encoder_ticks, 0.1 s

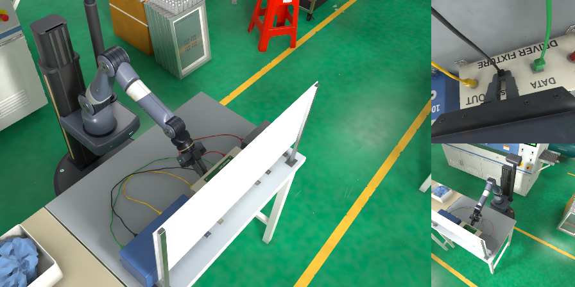R joints -3 35 77 -6 21 7, 707 22 66, 72 0 -69, 0 100 0, 12. Torso joints 309. Base. Camera 1277 -707 1345, -38 53 -76, 76 64 6
2019,2451,2929,1983,2285,2130,12,309,0,0,2048

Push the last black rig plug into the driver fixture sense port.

2018,2449,2931,1981,2285,2131,31,309,0,0,2048
